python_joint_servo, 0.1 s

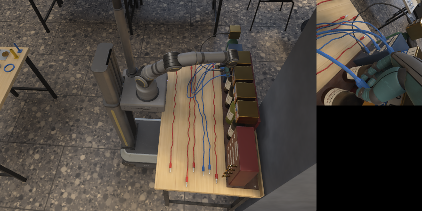R joints 26 36 44 76 -4 65 -82, 545 76 311, 15 -26 -95, 3 97 -26, 13, tips 14 24 105, 20 50 107, 3 50 105. Torso joints 576. Base. Camera 271 -875 1476, -9 52 -85, 100 8 -5
arm.servo_j([0.456, 0.627, 0.760, 1.321, -0.068, 1.127, -1.433])
arm.gripper.move(0.013)
arm.move_thumb(0.014, 0.024, 0.105)
arm.move_index(0.020, 0.050, 0.107)
arm.move_middle(0.003, 0.050, 0.105)
torso.move(0.576)
base.move(0.000, 0.000, 0.000)

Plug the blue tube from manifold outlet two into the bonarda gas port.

arm.servo_j([0.495, 0.584, 0.780, 1.395, -0.053, 1.059, -1.469])
arm.gripper.move(0.020)
arm.move_thumb(0.014, 0.021, 0.105)
arm.move_index(0.019, 0.056, 0.106)
arm.move_middle(0.003, 0.055, 0.105)
